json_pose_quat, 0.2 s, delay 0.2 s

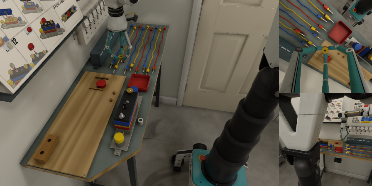R 571 -177 126, 0 0 -100, -11 99 0, 19, tips 0 -18 199, 13 8 199, -13 8 199. Base. Camera 317 540 663, 16 -68 -72, -98 -21 -3
{"arm": {"position": [0.571, -0.177, 0.126], "rotation": [0.002, -0.056, 0.998, 0.000], "gripper": 0.019, "thumb": [0.000, -0.018, 0.199], "index": [0.013, 0.008, 0.199], "middle": [-0.013, 0.008, 0.199]}, "base": [0.000, 0.000, 0.000]}

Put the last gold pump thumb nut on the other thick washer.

{"arm": {"position": [0.539, -0.063, 0.152], "rotation": [-0.004, -0.316, 0.949, 0.002], "gripper": 0.004, "thumb": [0.000, -0.007, 0.196], "index": [0.003, 0.000, 0.195], "middle": [-0.002, 0.000, 0.194]}}
